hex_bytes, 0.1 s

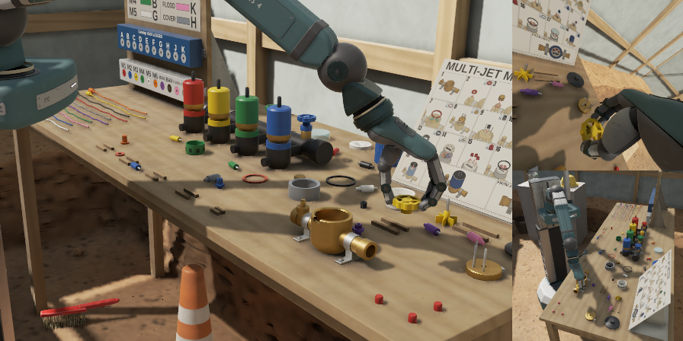R 245 383 1001, 0 100 0, 95 0 -30, 38, tips 15 19 124, 24 72 125, 6 72 125. Base. Camera 504, 0 32 95, 100 -1 0

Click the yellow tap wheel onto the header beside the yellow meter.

90875278D8058007A2C28800800800800800800800800800800800800
